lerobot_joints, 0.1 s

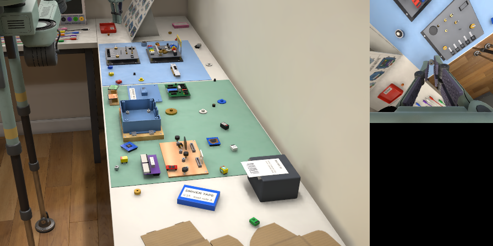R joints -89 106 83 56 81 105 71, 544 553 940, 0 0 -100, -65 -76 0, 11. Torso joints 567. Base. Camera 428 -1687 1578, 18 86 -48, 98 -19 2
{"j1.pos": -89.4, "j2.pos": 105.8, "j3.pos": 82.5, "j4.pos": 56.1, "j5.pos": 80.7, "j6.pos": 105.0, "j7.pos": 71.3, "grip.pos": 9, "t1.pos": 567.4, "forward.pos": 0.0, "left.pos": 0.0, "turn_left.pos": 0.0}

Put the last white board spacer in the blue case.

{"j1.pos": -89.1, "j2.pos": 105.7, "j3.pos": 82.6, "j4.pos": 55.6, "j5.pos": 80.8, "j6.pos": 105.0, "j7.pos": 71.6, "grip.pos": 7, "t1.pos": 567.4, "forward.pos": -0.9, "left.pos": -37.2, "turn_left.pos": -0.1}
